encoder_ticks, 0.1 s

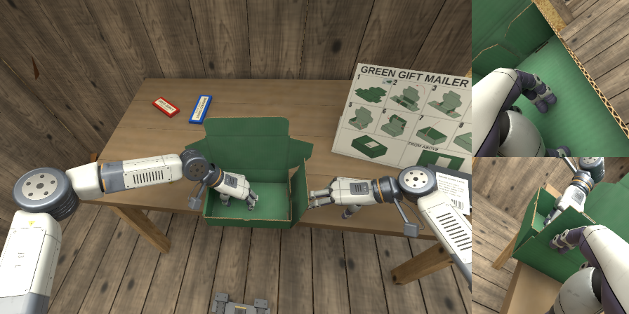R joints 71 74 -74 88 143 -73 -82, 490 -320 875, 3 37 -93, 9 92 38, 96, tips 15 -12 123, 23 106 124, 7 107 125, -10 40 66, -21 39 60. L joints 97 17 -110 84 124 -42 -41, 526 -68 817, 0 0 -100, 3 100 0, 52, tips 14 -14 124, 23 -83 125, 6 -78 124, -10 -41 63, -21 -40 57. Torso joints 566. Base. Camera 181 -159 1533, 59 13 -80, 8 -99 -10
2853,2889,1201,3050,3679,1223,1112,96,15,-12,123,23,106,124,7,107,125,-10,40,66,-21,39,60,3154,2238,794,3005,3455,1573,1582,52,14,-14,124,23,-83,125,6,-78,124,-10,-41,63,-21,-40,57,566,0,0,2048

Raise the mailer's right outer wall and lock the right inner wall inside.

2853,2883,1201,3043,3678,1219,1112,96,15,-12,123,23,106,124,7,108,125,-10,40,66,-21,39,60,3133,2238,790,2997,3452,1577,1567,49,15,-16,124,24,-80,125,6,-79,125,-10,-41,63,-21,-39,56,565,0,0,2048
